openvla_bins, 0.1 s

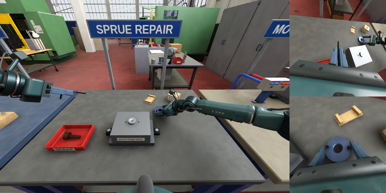R 102 88 627, -57 25 78, 65 -43 62, 79. L -305 -16 384, 40 14 91, 90 11 -41, 4. Base. Head 0 34. Camera 445, 0 -82 -57

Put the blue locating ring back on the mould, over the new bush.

127 122 123 128 128 128 161 128 128 128 128 128 128 0 128 128 128 128 128
